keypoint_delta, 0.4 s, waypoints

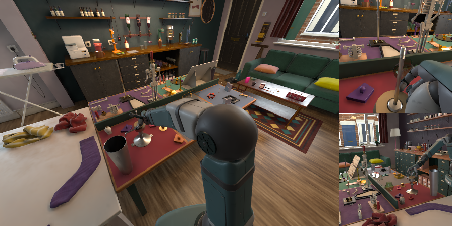R -192 500 525, -57 82 4, 8 1 100, 32, tips 17 15 111, 16 79 111, 6 45 63. Camera 1455, 0 62 78, 100 0 0

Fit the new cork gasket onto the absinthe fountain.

R500513500501501514499502483t500520495i503480493m500500500
